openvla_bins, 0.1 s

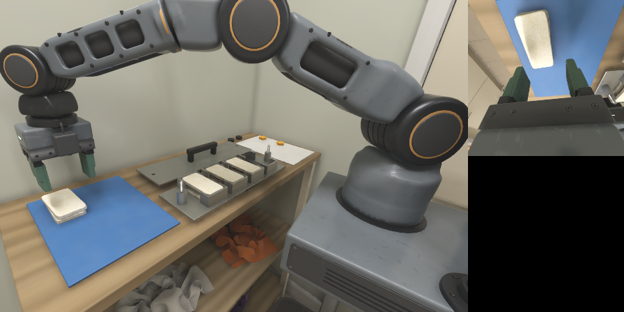R -320 37 420, -7 92 39, 60 -27 75, 61. Base. Camera 1164, 7 -92 -38

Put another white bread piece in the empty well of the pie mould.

127 128 128 128 128 128 166 128 128 128
